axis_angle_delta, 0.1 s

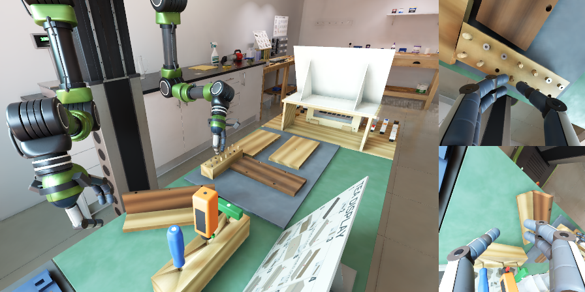R 462 -388 157, -3 40 -92, -60 73 34, 39, tips 0 -29 146, 12 28 147, -12 27 147. L 411 121 80, 0 0 -100, 39 -92 0, 13, tips 0 16 145, 12 -14 147, -12 -14 147. Base. Camera 932 -538 534, -55 70 -46, 79 61 -1

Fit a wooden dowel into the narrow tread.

right position: 0.0 0.0 0.0; rotation: 0.62 0.78 0.04 0.1; gripper: 3.9; thumb: 0.0 0.1 0.0; index: 0.0 0.0 0.0; middle: 0.0 0.0 0.0
left position: 0.0 0.0 -0.9; rotation: -0.43 -0.70 0.57 0.1; gripper: 1.3; thumb: 0.0 0.0 0.0; index: 0.0 -0.1 0.0; middle: 0.0 0.0 0.0
base: 0.0 0.0 0.0
